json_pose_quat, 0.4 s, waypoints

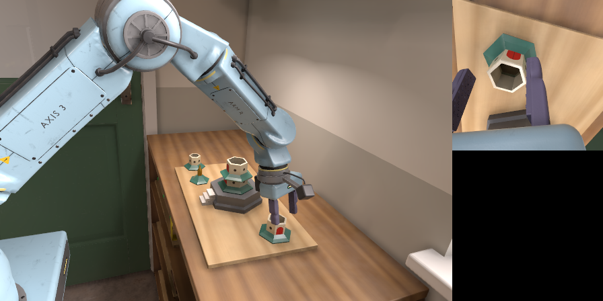R 629 20 79, 9 -22 -97, -91 -41 1, 57. Camera 317 -457 464, 33 86 -39, 94 -34 6
{"arm": {"position": [0.629, 0.020, 0.079], "rotation": [0.068, 0.833, -0.540, 0.097], "gripper": 0.057}}

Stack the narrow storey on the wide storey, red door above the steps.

{"arm": {"position": [0.627, 0.037, 0.048], "rotation": [0.069, 0.833, -0.540, 0.103]}}
